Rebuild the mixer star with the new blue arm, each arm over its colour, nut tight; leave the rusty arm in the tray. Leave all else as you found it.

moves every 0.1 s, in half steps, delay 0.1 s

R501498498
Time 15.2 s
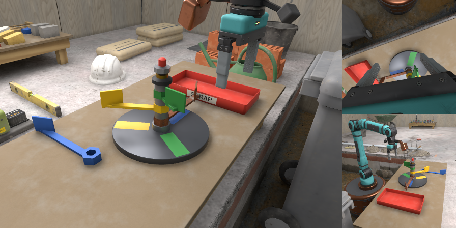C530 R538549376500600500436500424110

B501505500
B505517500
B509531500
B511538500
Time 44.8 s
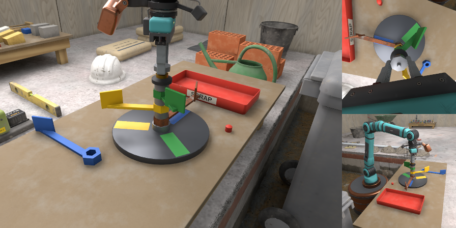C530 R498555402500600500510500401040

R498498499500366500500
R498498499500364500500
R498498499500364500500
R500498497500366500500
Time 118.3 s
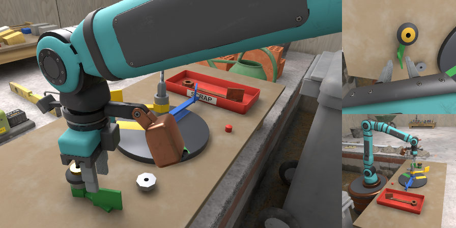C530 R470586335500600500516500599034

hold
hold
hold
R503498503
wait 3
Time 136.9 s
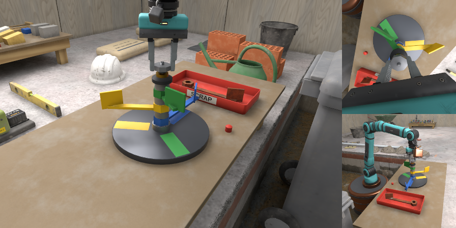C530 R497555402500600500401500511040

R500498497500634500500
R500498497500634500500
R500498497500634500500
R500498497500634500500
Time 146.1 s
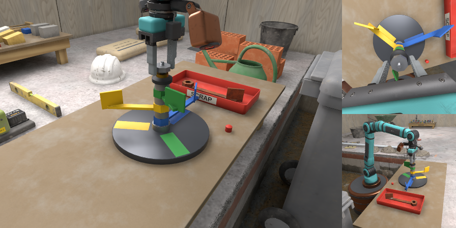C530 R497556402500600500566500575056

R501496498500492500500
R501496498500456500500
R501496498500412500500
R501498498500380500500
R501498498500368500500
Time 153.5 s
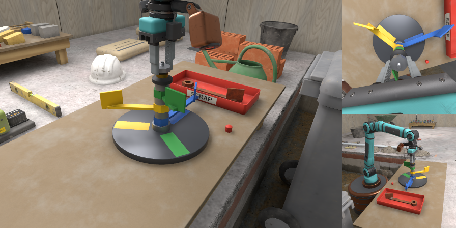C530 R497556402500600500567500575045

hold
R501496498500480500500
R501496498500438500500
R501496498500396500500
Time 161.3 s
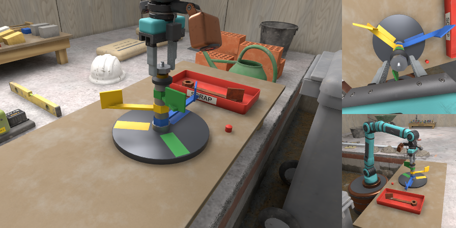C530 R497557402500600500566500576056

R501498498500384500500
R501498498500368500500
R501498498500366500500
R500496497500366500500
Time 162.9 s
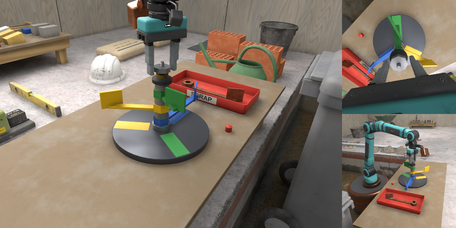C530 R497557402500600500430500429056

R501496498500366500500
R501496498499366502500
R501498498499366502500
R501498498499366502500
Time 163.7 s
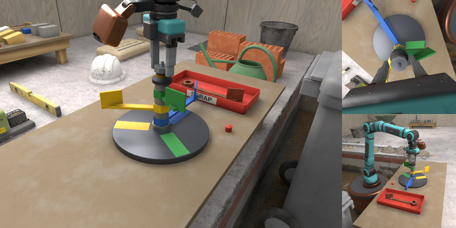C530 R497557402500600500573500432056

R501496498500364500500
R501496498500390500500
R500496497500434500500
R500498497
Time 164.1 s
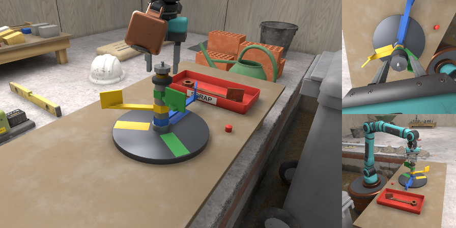C530 R497556402500600500600500500056

R500498497500494500500
hold
hold
hold
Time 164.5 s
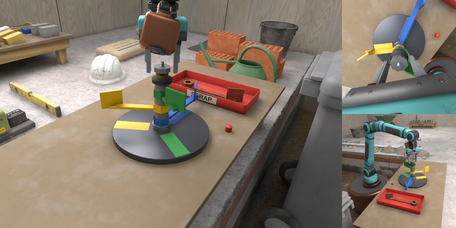C530 R497556402500600500600500506056

R501498498500500500460
R501498498500500500460
R501498498500500500460
R500498497500500500490
R500498497500524500490
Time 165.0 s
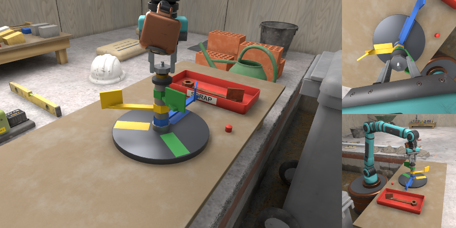C530 R497556402500600500600500506040

R500498497500568500490
R500498497500610500500
R501496498500630500500
R501496498500636500500
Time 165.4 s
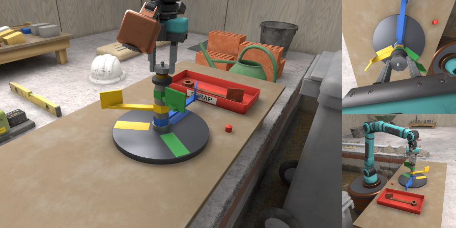C530 R497557402500600500590500456040

R501496498500636500500
R500496497500638500500
R500496497500638500500
R500496497500638500500
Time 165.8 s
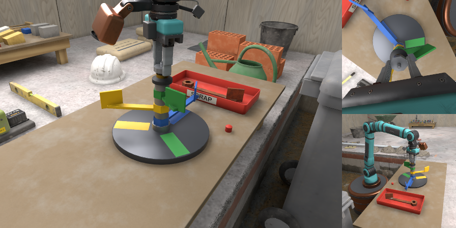C530 R497557402500600500529500404040

R500496497500636500500
R500496497500636500500
R500496497500636500500
R500496497500638500500
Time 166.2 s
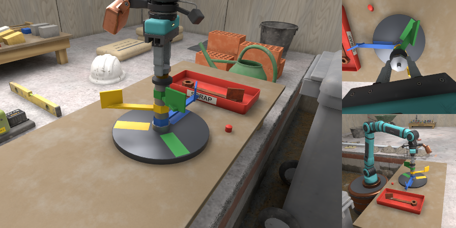C530 R497557402500600500450500413040

R500496497500638500500
R500496497500638500500
R500496497500638500500
R500496497500638500500
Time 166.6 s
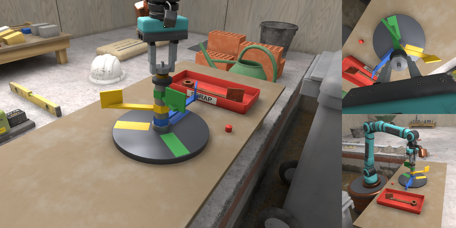C530 R497557402500600500402500478040

R500496497500638500500
R500496497500638500500
R500496497500638500500
R500496497500638500500
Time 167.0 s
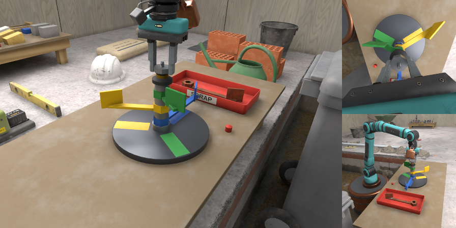C530 R497557402500600500417500556040

R500496497500614500500
R500496497500570500500
R500496497500530500500
hold
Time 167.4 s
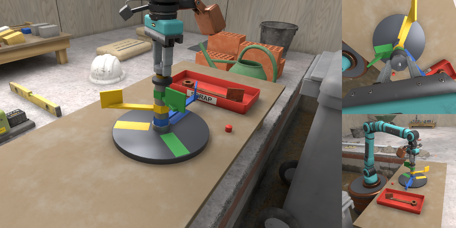C530 R497557402500600500453500588040

hold
hold
R501496498500504500513
hold
hold
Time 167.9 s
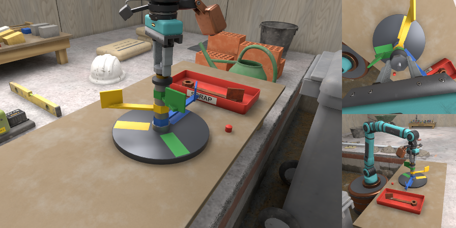C530 R497557402500600500454500589053

hold
R500482497
R503452497
R521438500
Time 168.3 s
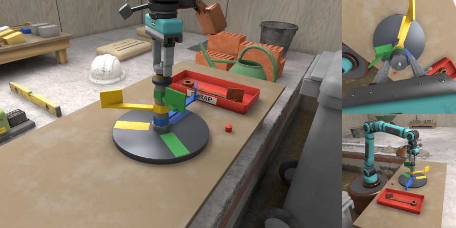C530 R497554402500600500455500589053

R558450502
R594490507
R618534509
R628570510
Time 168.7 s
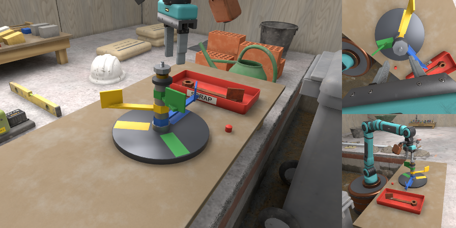C530 R508549403500600500455500589053

R627594511
R621606509
R616612509
R607616507
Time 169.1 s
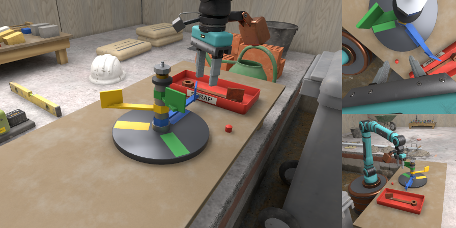C530 R531568405499600500455500589053

R600618506
R581610504
R557592501
R531562500
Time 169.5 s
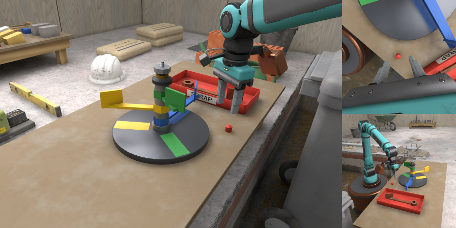C530 R546588407499600500455500589053

R514532499
hold
hold
hold
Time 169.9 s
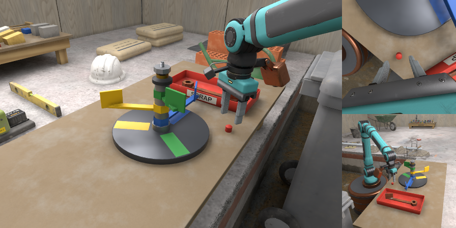C530 R548592407500600500455500589053

R500516497
R500536497
R500548497
R500544497
R500534497
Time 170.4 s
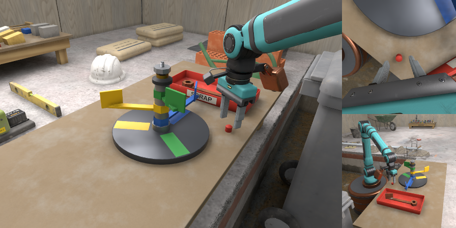C530 R548598407500600500455500589053

R501526498
R501516498
hold
hold
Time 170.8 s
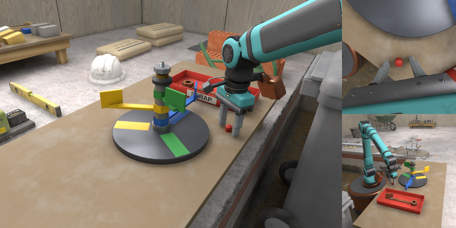C530 R548603407500600500455500589053

R500496497
hold
R500496497500500500460
R500496497500500500460
R500498497500500500460
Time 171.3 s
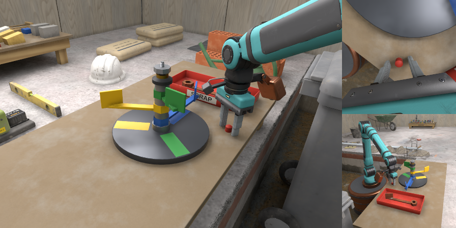C530 R548603407500600500455500589036

R501498498500500500474
hold
hold
R500492497
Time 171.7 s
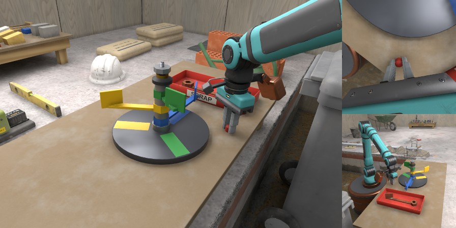C530 R548603407500600500455500589018

R497468497
R490434497
R473396495
R450370494
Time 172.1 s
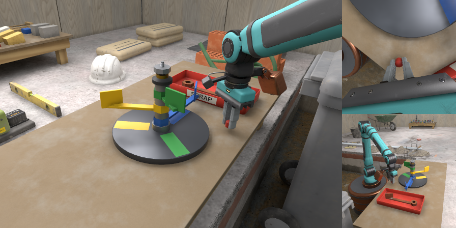C530 R546594406500600500455500589018

R428360491
R413360491
R401366489
R394370488
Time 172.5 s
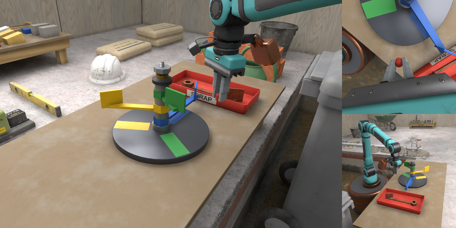C530 R533571405501600500455500589018

R387376488
R383380487
R377390487
R377406487
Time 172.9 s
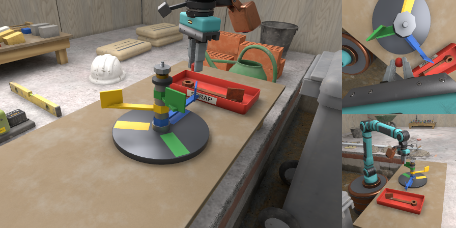C530 R513550404501600500455500589018

R394440488
R420476489
R454498492
hold
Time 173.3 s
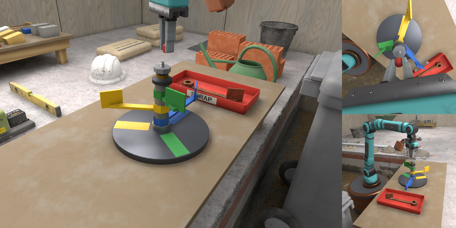C530 R498543402500600500455500589018

hold
hold
R500514500
R498528499
R498536499
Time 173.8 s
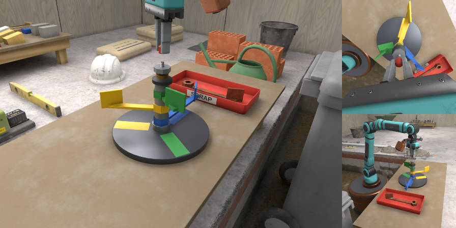C530 R497545402500600500455500589018

R500530497
R501524498
R501522498
R501528498
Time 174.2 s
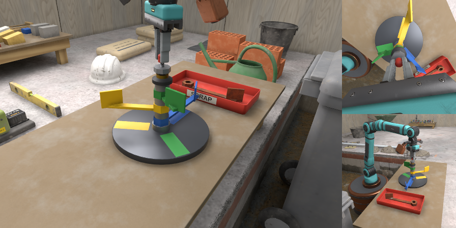C530 R497550402500600500455500589018

R500524497
hold
R500518500
hold
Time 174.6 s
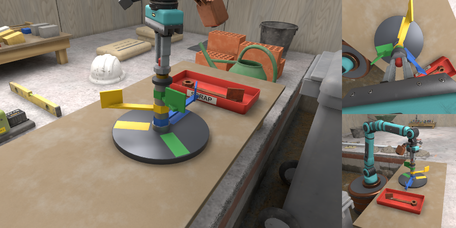C530 R497551402500600500455500589018

hold
R500506500
R498496499
R498494499
hold
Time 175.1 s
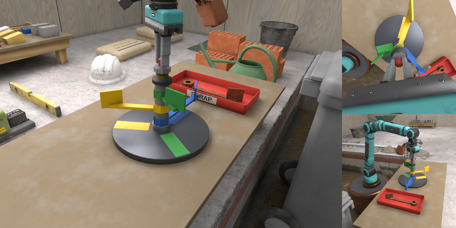C530 R497551402500600500455500589018

hold
R500494500502500501540
R500494500500500500540
R500494500500500500540
R500496497500500500540
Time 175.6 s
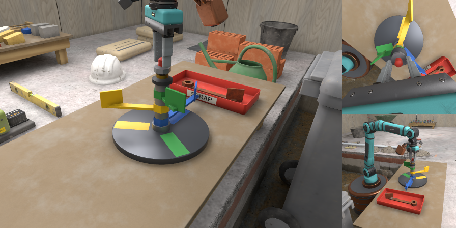C530 R497551402500600500455500589050

R501496496
hold
R501492498
R501472498
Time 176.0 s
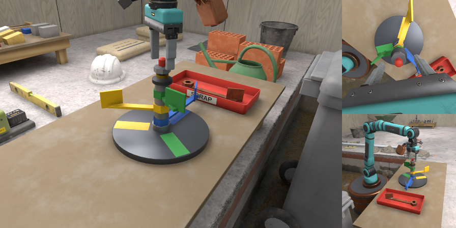C530 R497551402500600500455500589079

R505446494
R519422474
R536412452
R555416426
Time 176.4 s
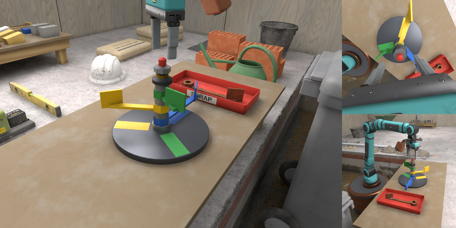C530 R499542400500600500455500589079

R564428413
R558458420
R545484438
R524502465
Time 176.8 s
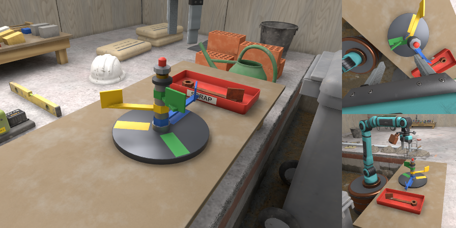C530 R510532386500600500455500589079

hold
hold
R503498497
hold
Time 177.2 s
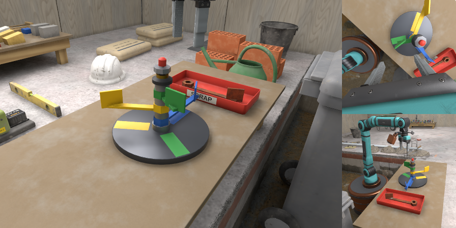C530 R511532384500600500455500589079

hold
hold
hold
hold
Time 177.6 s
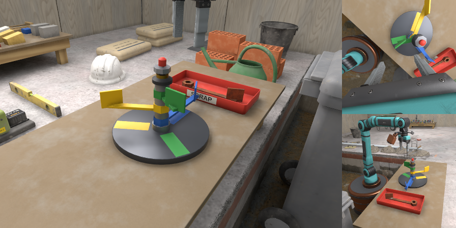C530 R511532384500600500455500589079

hold
hold
hold
hold
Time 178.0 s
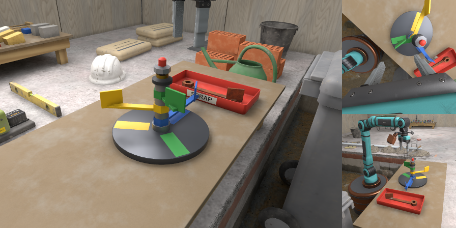C530 R511532384500600500455500589079

done
